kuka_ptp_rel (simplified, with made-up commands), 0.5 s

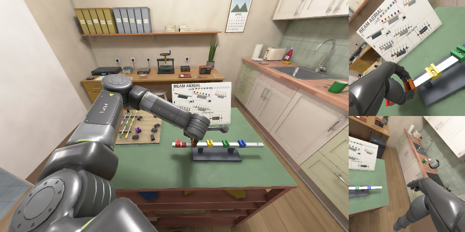R joints 131 28 -72 80 -92 109 -128, 444 -130 519, 0 0 -100, 100 0 0, 96, tips 15 -12 123, 21 106 124, 4 106 125, -13 107 122, -28 104 102. L joints 105 47 -114 125 56 -89 118, 435 223 93, 0 -1 -100, -80 -59 1, 25, tips 17 -26 124, 23 -66 125, 7 -66 125, -10 -43 56, -22 -42 51. Torso joints 309. Base. Head 38 36. Camera 75 54 554, 62 50 -61, 62 -79 -2

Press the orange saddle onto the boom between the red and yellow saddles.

R: PTP_REL {A1 -0.02, A2 -0.03, A3 -0.02, A4 -0.09, A5 -0.03, A6 -0.03, A7 -0.06}
L: PTP_REL {A1 -0.89, A2 -0.06, A3 -0.36, A4 -0.17, A5 -1.00, A6 0.37, A7 0.40}
L: GRIP(8.4)
L: SET_thumb({thumb_x 3.0, thumb_y -23.8, thumb_z -13.8})
L: SET_index({index_x -0.9, index_y 12.2, index_z -5.7})
L: SET_middle({middle_x -0.7, middle_y 12.0, middle_z -7.0})
L: SET_little({little_x 0.6, little_y 0.0, little_z 1.1})
